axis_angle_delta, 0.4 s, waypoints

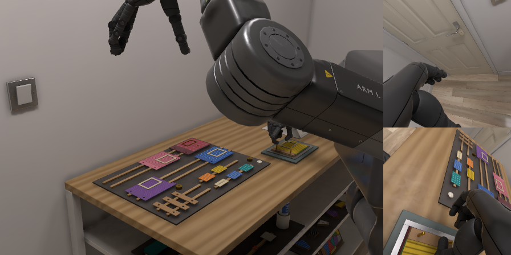R 116 -643 59, -2 1 -100, 71 71 -1, 25, tips 17 19 107, 16 75 108, 6 43 74, -10 41 66, -21 39 60. L 466 81 531, 0 0 -100, -100 0 0, 96, tips 15 12 123, 21 -106 124, 4 -106 125, -13 -107 122, -28 -104 102. Base. Camera 331 787 646, 8 -93 -35, -100 -9 0

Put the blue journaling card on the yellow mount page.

right position: 5.4 5.8 1.3; rotation: 0.00 -0.01 -1.00 25.0; gripper: 2.5; thumb: 0.0 0.0 0.0; index: 0.0 0.0 0.0; middle: 0.0 0.0 0.0; ring: 0.0 0.0 0.0; little: 0.0 0.0 0.0
left position: 0.0 0.0 0.0
base: 0.0 0.0 0.0
